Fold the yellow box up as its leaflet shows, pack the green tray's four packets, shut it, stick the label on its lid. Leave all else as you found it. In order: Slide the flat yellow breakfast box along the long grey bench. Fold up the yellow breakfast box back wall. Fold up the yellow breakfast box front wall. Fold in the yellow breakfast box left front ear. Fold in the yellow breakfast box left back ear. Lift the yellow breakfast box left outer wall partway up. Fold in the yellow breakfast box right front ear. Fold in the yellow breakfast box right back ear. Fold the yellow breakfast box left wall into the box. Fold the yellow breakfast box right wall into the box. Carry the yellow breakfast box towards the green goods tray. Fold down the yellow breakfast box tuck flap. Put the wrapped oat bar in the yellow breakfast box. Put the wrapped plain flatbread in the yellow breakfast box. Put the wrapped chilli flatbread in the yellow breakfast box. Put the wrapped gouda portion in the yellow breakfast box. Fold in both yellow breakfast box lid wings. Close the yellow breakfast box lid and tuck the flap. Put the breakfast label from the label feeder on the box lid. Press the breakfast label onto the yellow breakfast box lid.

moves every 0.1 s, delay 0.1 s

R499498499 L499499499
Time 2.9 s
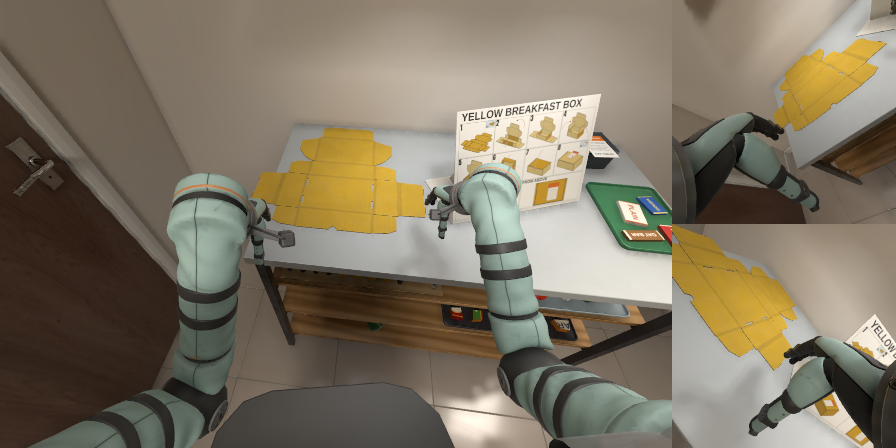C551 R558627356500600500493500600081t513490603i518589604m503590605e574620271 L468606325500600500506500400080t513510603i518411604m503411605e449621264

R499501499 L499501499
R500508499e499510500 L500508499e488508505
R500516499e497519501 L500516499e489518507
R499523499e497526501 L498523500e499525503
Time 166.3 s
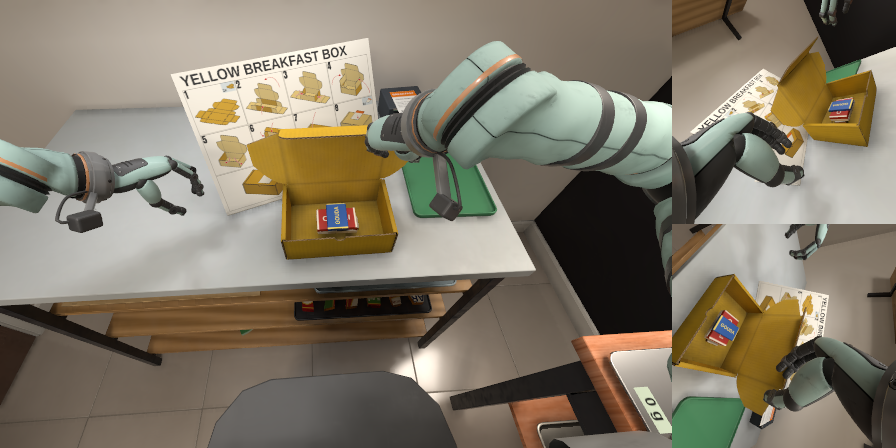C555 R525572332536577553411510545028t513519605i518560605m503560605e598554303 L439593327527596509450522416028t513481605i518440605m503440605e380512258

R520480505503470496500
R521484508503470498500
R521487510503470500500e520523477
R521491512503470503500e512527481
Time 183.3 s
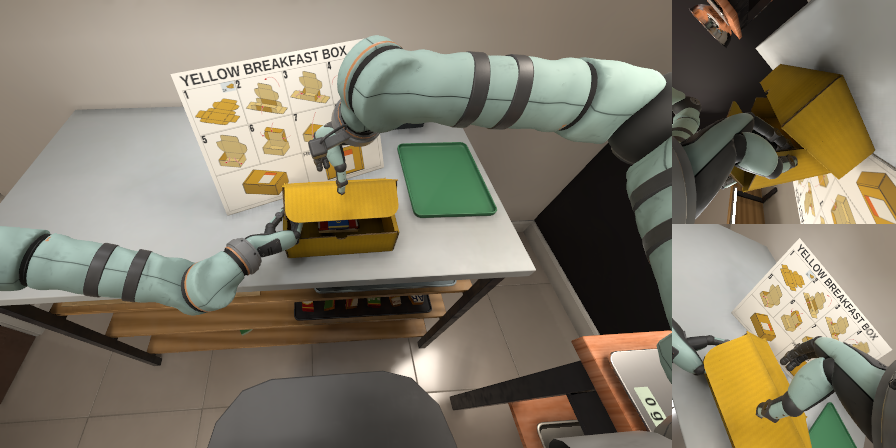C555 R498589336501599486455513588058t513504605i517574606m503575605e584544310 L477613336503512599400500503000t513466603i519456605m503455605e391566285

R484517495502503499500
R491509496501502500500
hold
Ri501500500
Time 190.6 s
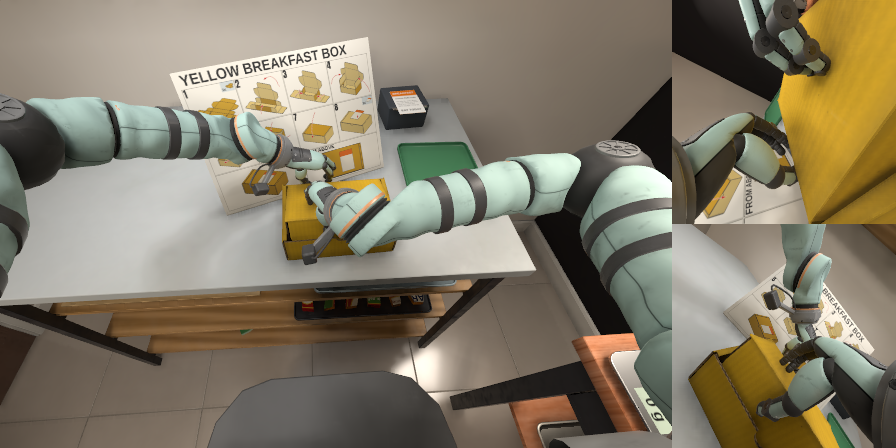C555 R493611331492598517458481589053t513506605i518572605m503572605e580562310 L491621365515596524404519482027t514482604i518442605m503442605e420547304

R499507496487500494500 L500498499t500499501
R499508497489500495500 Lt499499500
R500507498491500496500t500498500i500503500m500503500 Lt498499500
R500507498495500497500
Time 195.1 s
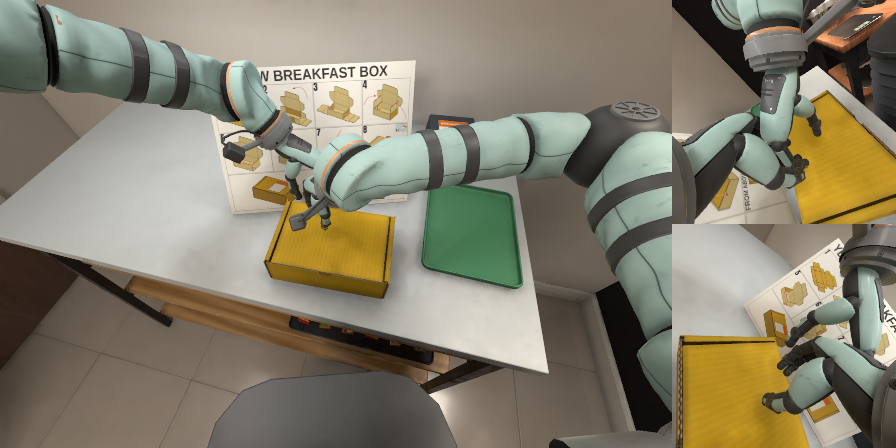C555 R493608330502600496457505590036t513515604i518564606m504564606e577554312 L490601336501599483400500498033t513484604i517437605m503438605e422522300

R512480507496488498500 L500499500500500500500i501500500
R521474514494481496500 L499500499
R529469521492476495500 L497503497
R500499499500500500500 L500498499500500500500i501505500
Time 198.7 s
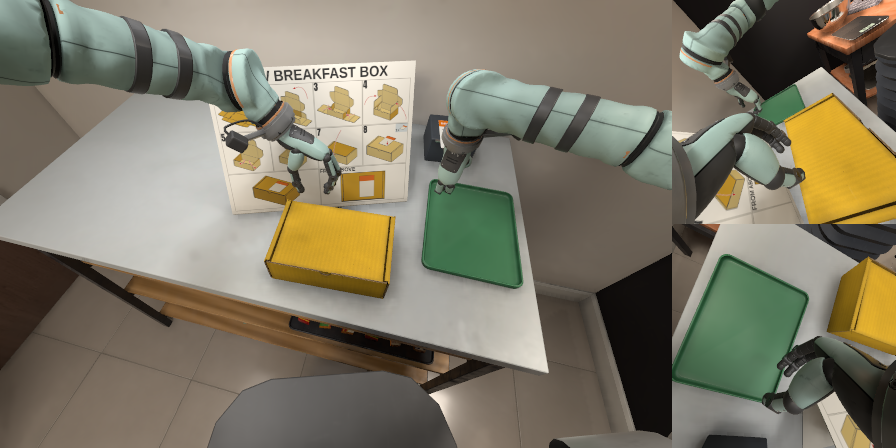C555 R566610359544569557457572446035t513515604i518564606m503563605e605554298 L491598338500598481400500496033t513484604i518438605m503438605e424521300

R521507538511472495500
R516506534510475496500
R509504528508481497500
R503501517506489498500
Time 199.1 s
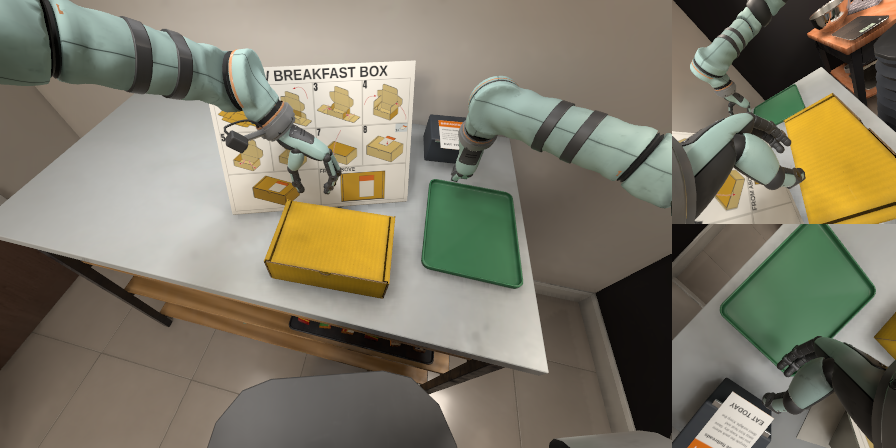C555 R574614376521557579485582445035t513515604i518564606m503563605e606561296 L491598338500598481400500496033t513484604i518438605m503438605e424521300

R500499506
hold
hold
hold
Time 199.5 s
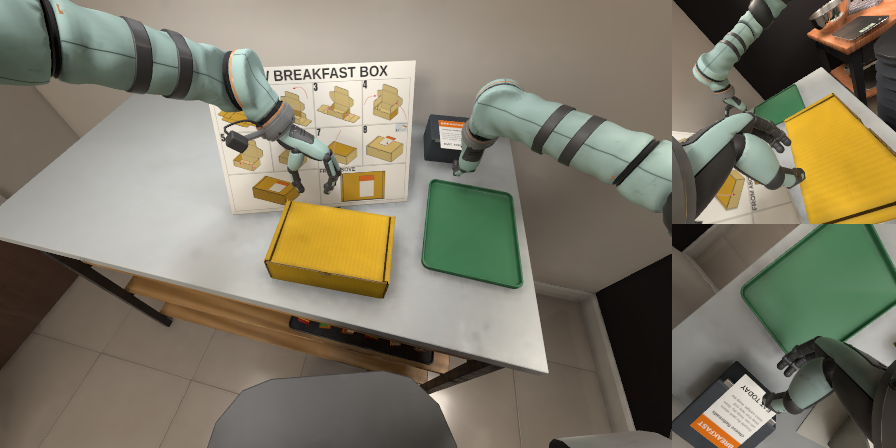C555 R575614381514553583492585447035t513515604i518564606m503563605e606562296 L491598338500598481400500496033t513484604i518438605m503438605e424521300

hold
hold
R497497500
hold
hold
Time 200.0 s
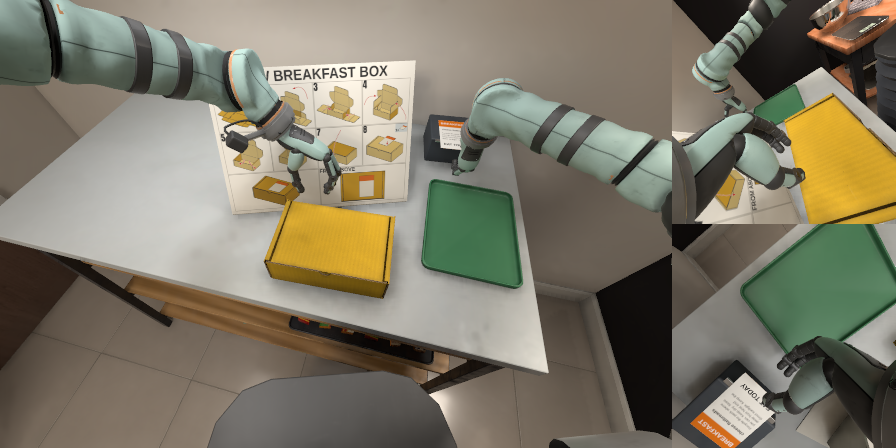C555 R575614381514553584492585448035t513515604i518564606m503563605e606562296 L491598338500598481400500496033t513484604i518438605m503438605e424521300

hold
R497500501
R496502505500500501500
R497504511500501501500
R500505516
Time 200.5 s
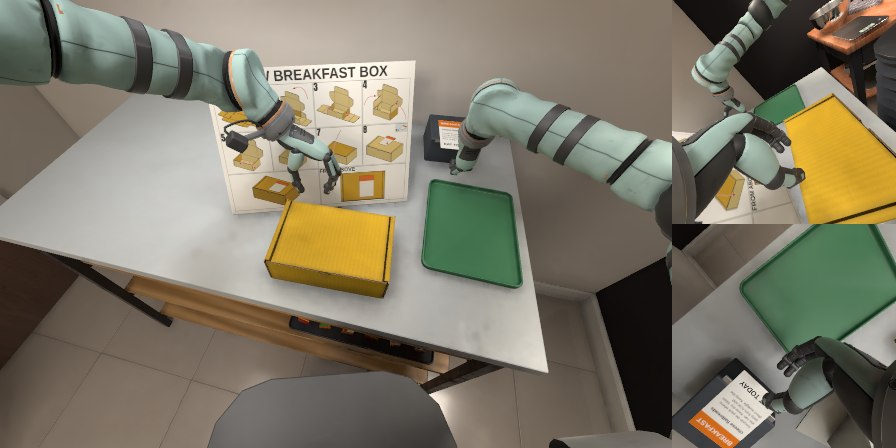C555 R574615383514553584491585448035t513515604i518564606m503563605e603564298 L491598338500598481400500496033t513484604i518438605m503438605e424521300

R501505517
R501503515
R501501508
hold
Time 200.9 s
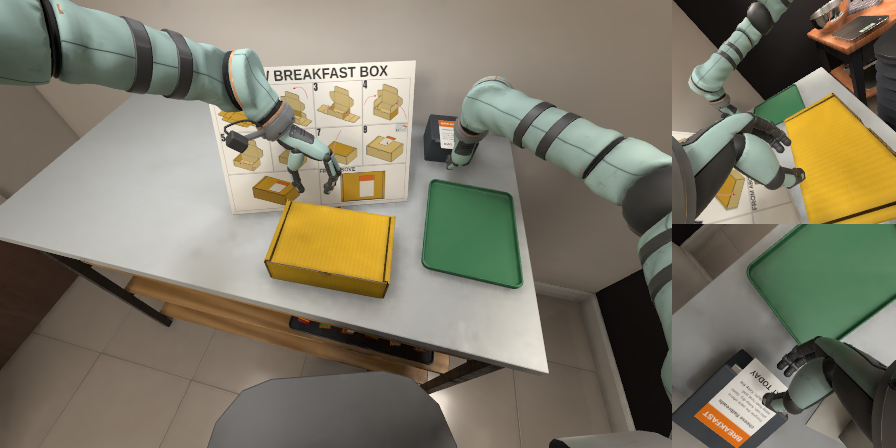C555 R575618390514553583490585448035t513515604i518564606m503563605e598565301 L491598338500598481400500496033t513484604i518438605m503438605e424521300

hold
hold
R499498499
hold
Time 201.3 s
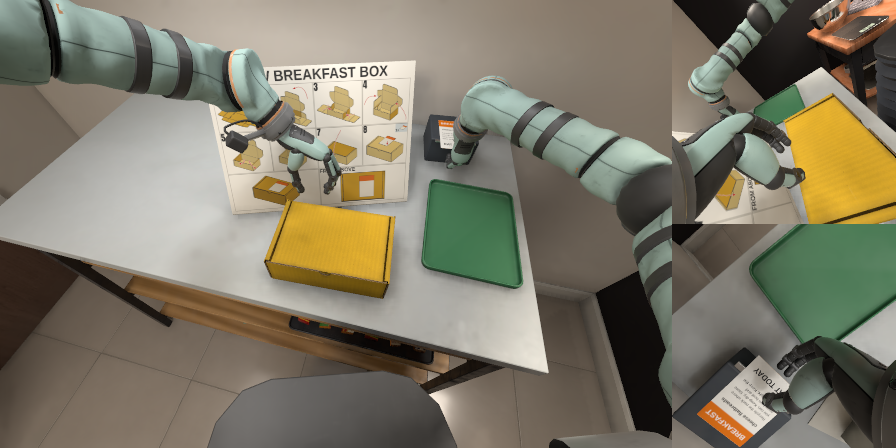C555 R575618390515553584491585448035t513515604i518564606m503563605e598565301 L491598338500598481400500496033t513484604i518438605m503438605e424521300

Rt500505500i500494499m501496500
hold
Ri500495500m500496500
Rt500504500i500496500m500496500
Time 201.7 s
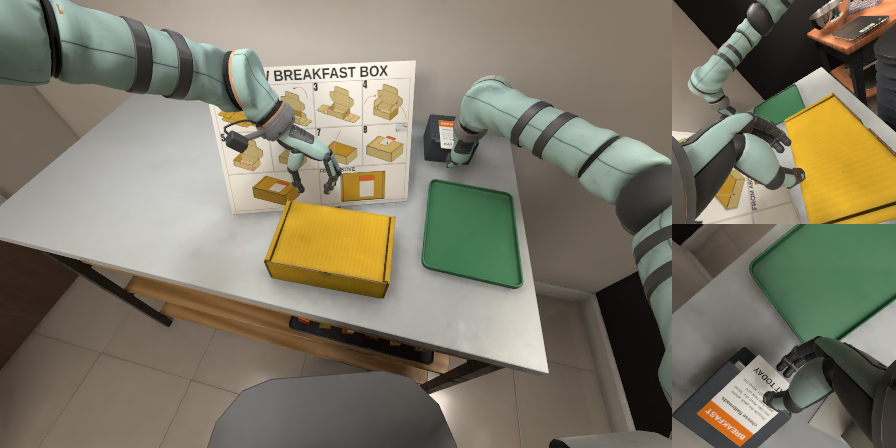C555 R575618390515553584491585448028t513519604i518559605m504560605e598565301 L491598338500598481400500496033t513484604i518438605m503438605e424521300

Rt500504500i500496500m500496500
Rt500504500i500495500m500496500
Rt500504500i500496500m500496500
Rt500504500i500496500m500496500
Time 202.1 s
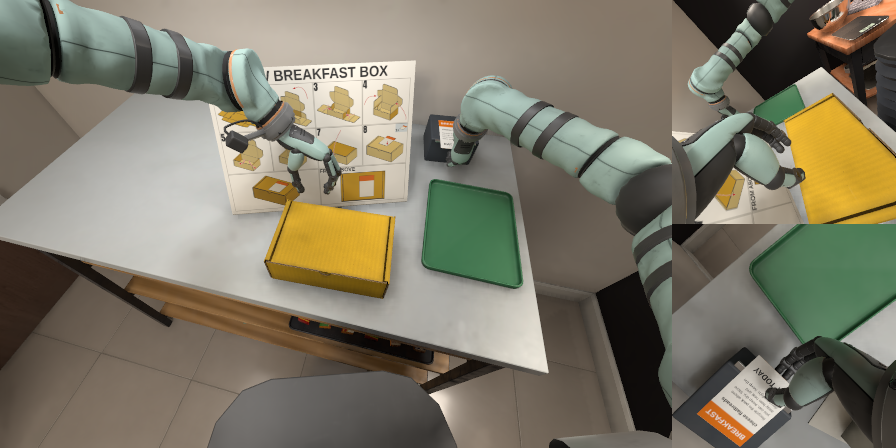C555 R575618390515553584490585448019t513523604i518554605m504555605e598565301 L491598338500598481400500496033t513484604i518438605m503438605e424521300

Rt500504500i500496500m500496500
Rt500504500i500496500m500496500
Rt500504500i500496500m500496500
Rt500504500i500495500m500496500
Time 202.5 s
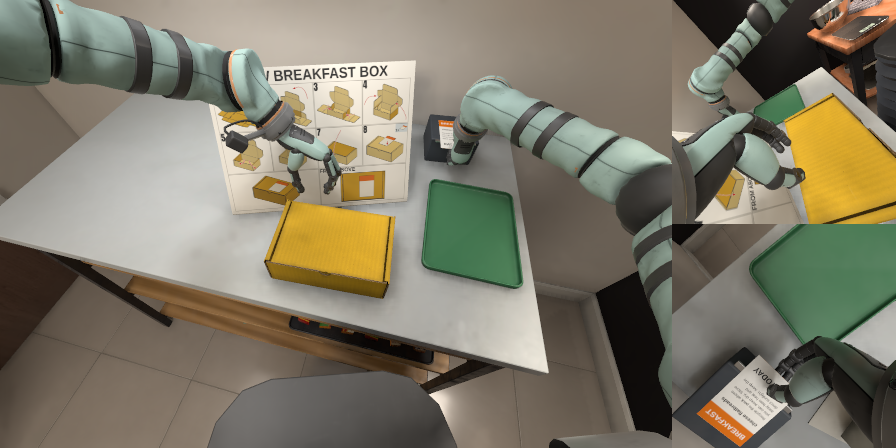C555 R575618390515553584490585448010t513527604i518549605m504550605e598565301 L491598338500598481400500496033t513484604i518438605m503438605e424521300

Rt499504500i500495500m500496500
Rt499504500i500495500m500496500
Rt500505500i500496500m500496500
Rt500505500m500496500
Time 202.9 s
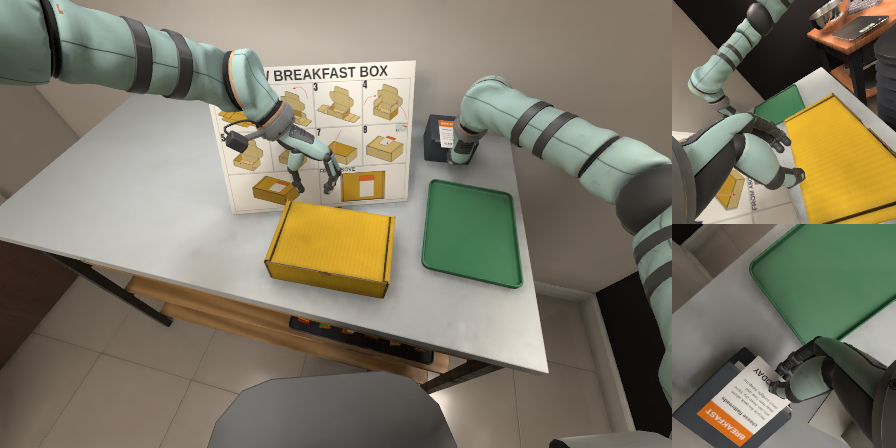C555 R575618390515553584490585448002t513531605i518545606m504546605e598565301 L491598338500598481400500496033t513484604i518438605m503438605e424521300

Rt501509497i499493497m500498499
Rt502518492i498487494m500496497
Rt503526486i498483491m500493495
hold
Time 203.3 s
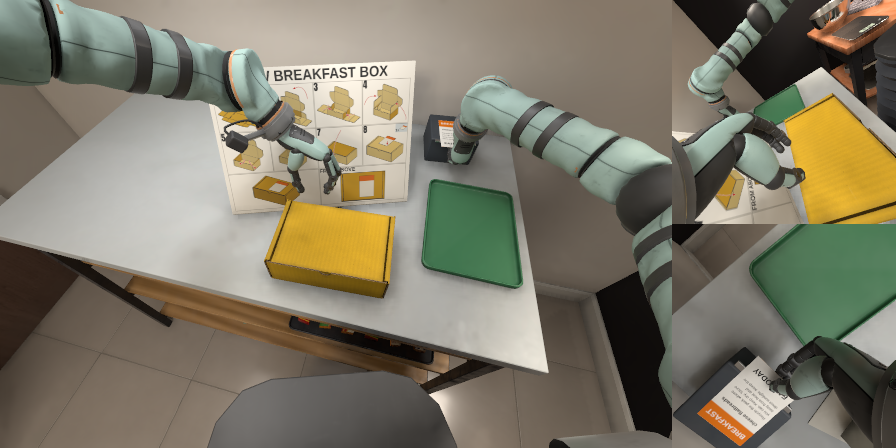C555 R575618391515553584491585448000t513533605i517542605m503544605e598565301 L491598338500598481400500496033t513484604i518438605m503438605e424521300

Rt504525487i500483491m501493496
Ri499483492
hold
hold
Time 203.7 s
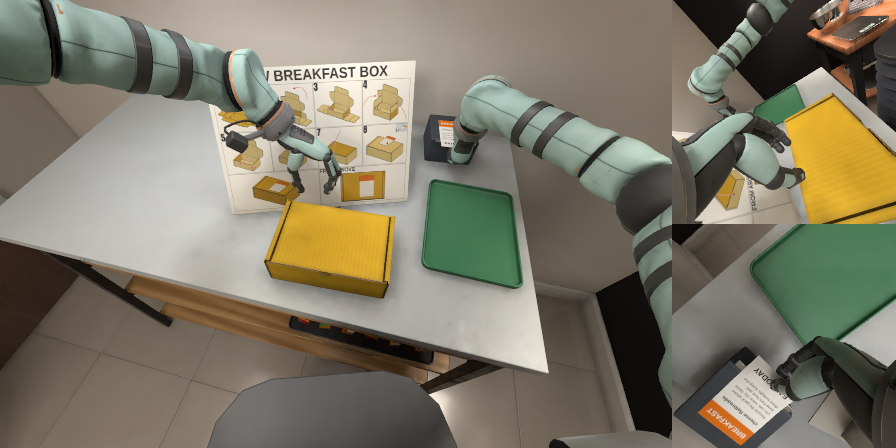C555 R575618391515553584490585448000t513534604i518542605m504543604e598565301 L491598338500598481400500496033t513484604i518438605m503438605e424521300

R500488501
R500477503499499499500
R500472504
R500470503
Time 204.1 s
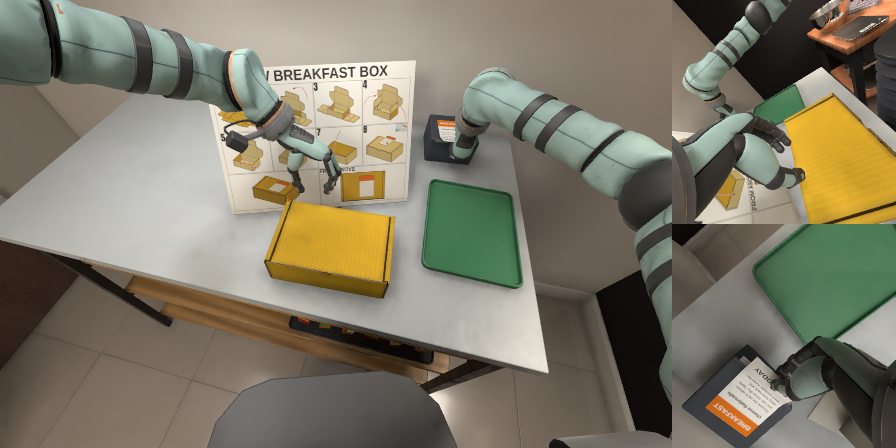C555 R575613391514553583491585447000t513535604i518542605m504543604e597563302 L491598338500598481400500496033t513484604i518438605m503438605e424521300

R500470500
R500470499
R499470500
R498472499t504523489i498483491m500491496
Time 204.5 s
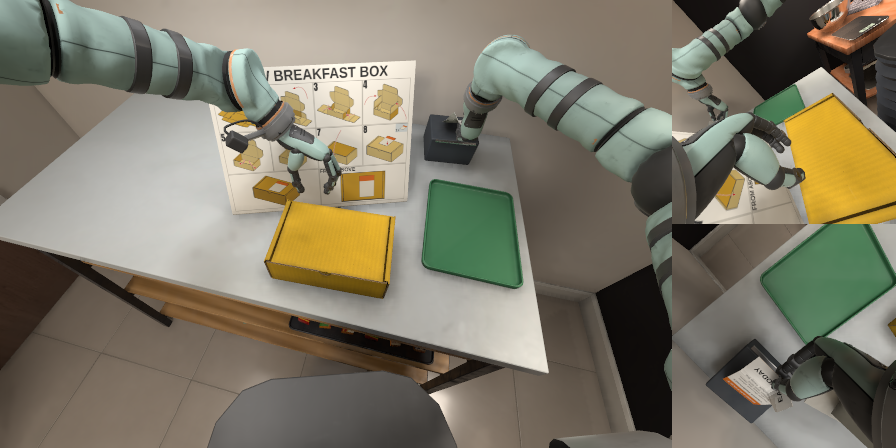C555 R575601393514553583492585447000t512536603i518542605m504544604e597558303 L491598338500598481400500496033t513484604i518438605m503438605e424521300

R493475493
R486479484
R476478474
R468477465500501500500
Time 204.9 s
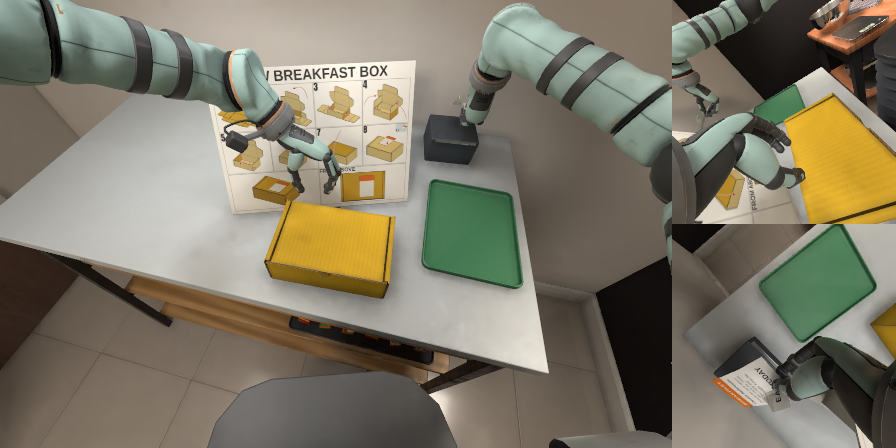C555 R572591390514553583492585447000t511536603i518542605m504544605e599553302 L491598338500598481400500496033t513484604i518438605m503438605e424521300

R463480460
R461484459
R461488459
R461491459
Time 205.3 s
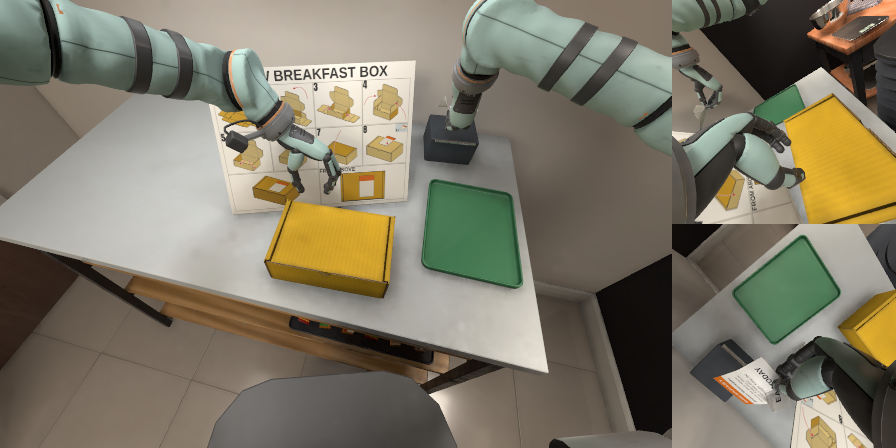C555 R557583374515553584491585448000t511536604i518542605m504544605e602547301 L491598338500598481400500496033t513484604i518438605m503438605e424521300

R461494458
R460496458
R460497457499501501500
R460499457
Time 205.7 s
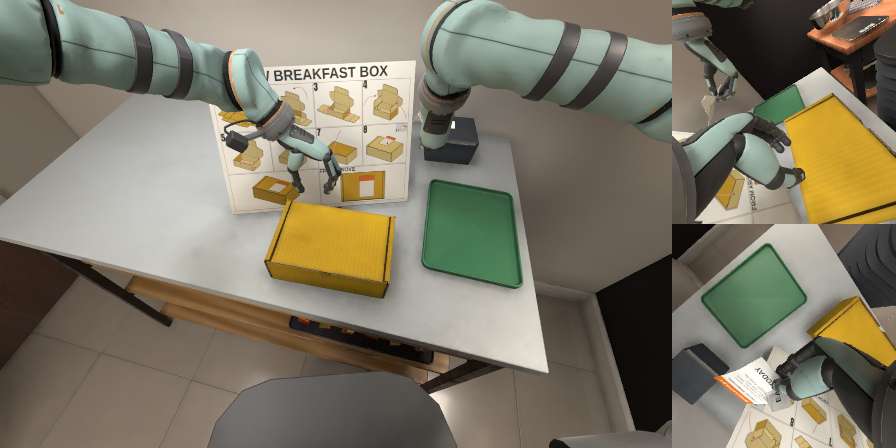C555 R541580356515553584491585448000t511536604i518542605m504544605e598541302 L491598338500598481400500496033t513484604i518438605m503438605e424521300

R460502458t506522489m501490494
R460505458
R460507458
R461510458
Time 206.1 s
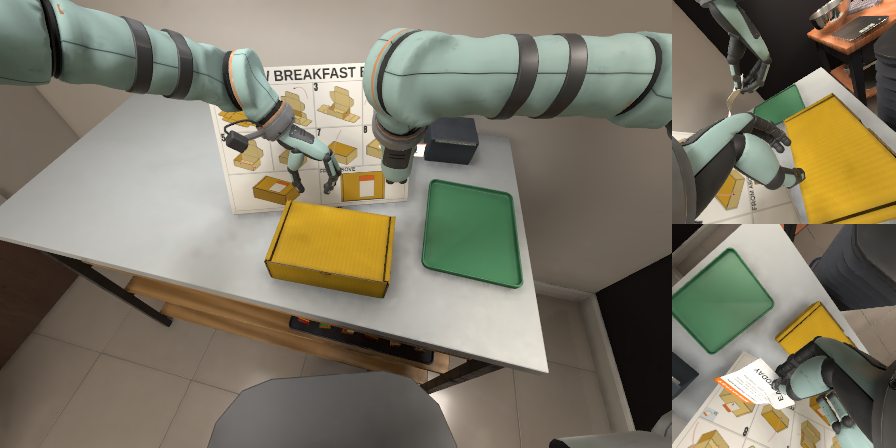C555 R524582338516553583490585448000t512536604i518541605m507544605e588536308 L491598338500598481400500496033t513484604i518438605m503438605e424521300

R462514459500501500500m497489494
R465518462
R473518470
R482515479t506523489m497488493
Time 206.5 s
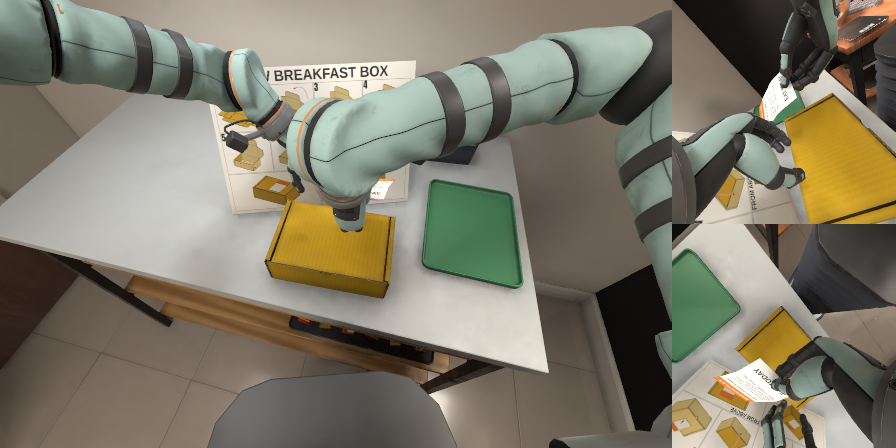C555 R508588321517552584490585449000t512536604i518541605m508544605e569533312 L491598338500598481400500496033t513484604i518438605m503438605e424521300

R492509489
hold
Rm501491495
hold
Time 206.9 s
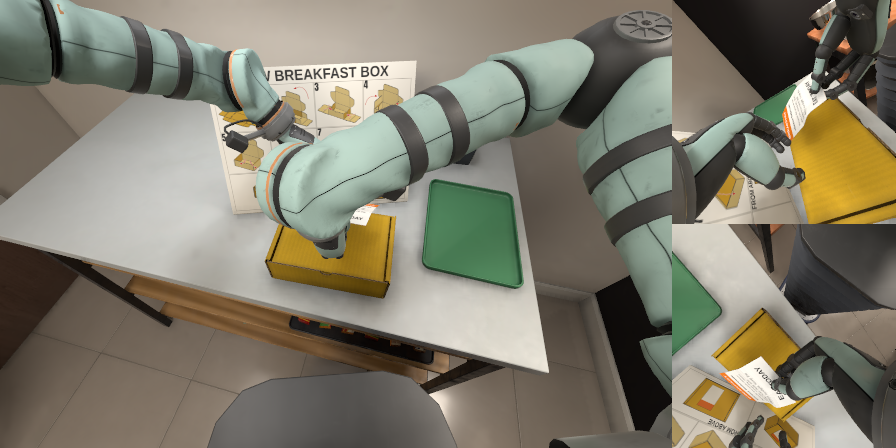C555 R503593316517553583490585448000t512535604i518542605m501543605e562535313 L491598338501598481400500496033t513484604i518438605m503438605e424521300

Rt506520491i498485493m503493496
Rt505515494i498488495m502495497
Ri498488494m502494496
R501499499i499487494m501493496
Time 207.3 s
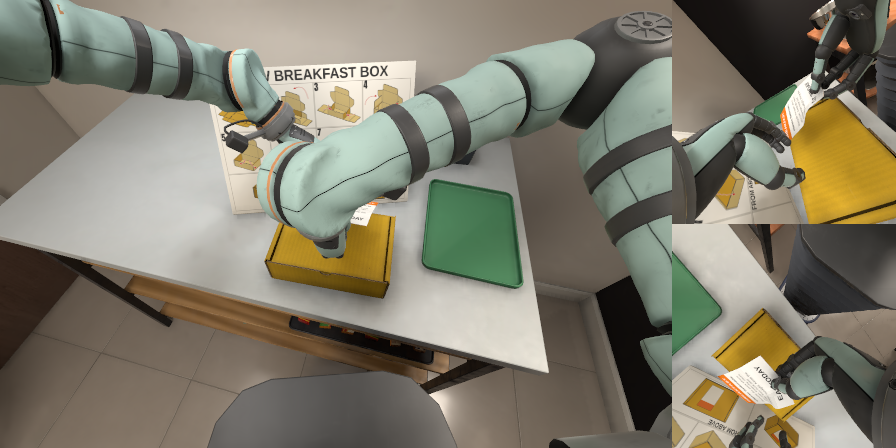C555 R503593316516553583490585448000t513536604i518543606m503544605e562535313 L491598338501598481400500496033t513484604i518438605m503438605e424521300

hold
hold
Rt504516492i501486493
hold
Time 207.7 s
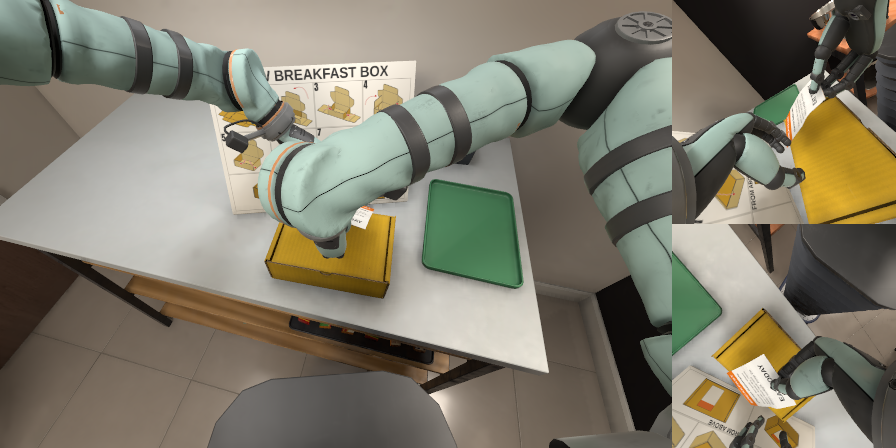C555 R503593316516553583490585448000t513535604i514543605m504542604e562535313 L491598338501598481400500496033t513484604i518438605m503438605e424521300

R500501499500498500500t503518492i501485493
R498504500500495500500t502519492i498486494
R498510500500493500500m500494497
R500517499500493500500t502520491i498485493e505525502
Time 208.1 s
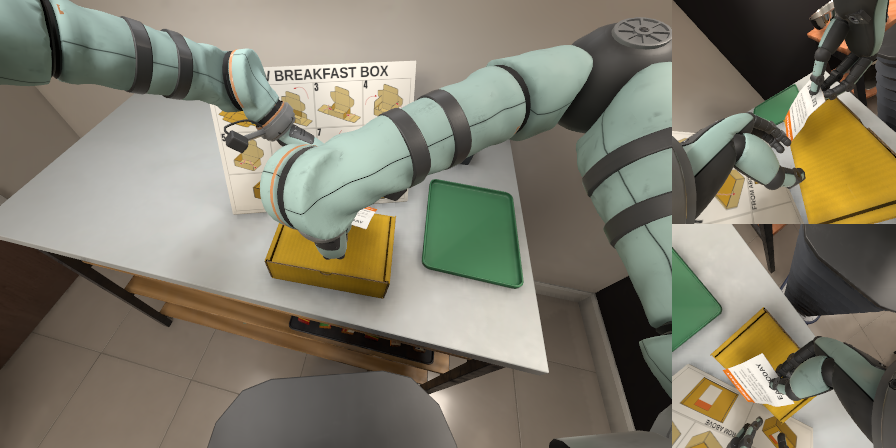C555 R503594316514553584492585448000t514535604i518542605m504542604e563537314 L491598338501598481400500496033t513484604i518438605m503438605e424521300

R501521498500495500500 L506501497
R500521497501498500500t502521490m500493496 L516506494501501500500
R500519494502499500500i498484492 L526513490
R500517492504500500500 L535519487501501500500
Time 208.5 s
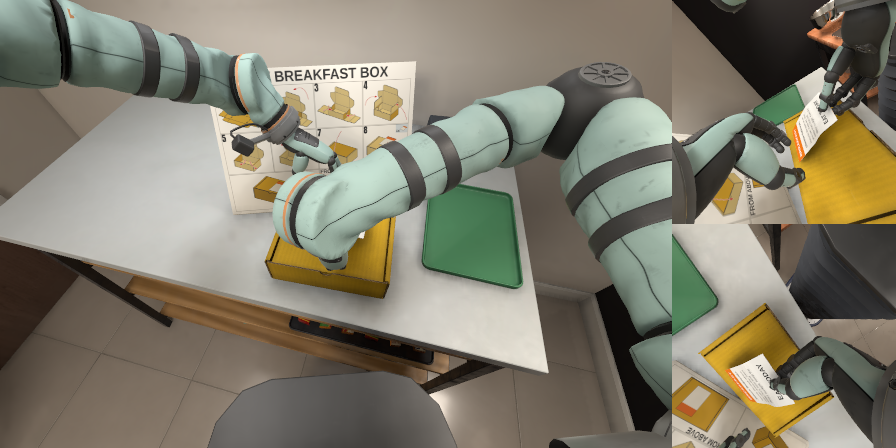C555 R502603316508553585496585447000t514535604i517542605m504542604e563546314 L494600338500598482400500497033t513484604i518438605m503438605e426522301

R500515492504500500500t502522490 L532524489501501499500
R500512494503500500500t502523489 L518527493
R500509496502500500500 L506523497
R499507496502500500500t502523488i497483491m499492495 L501516499
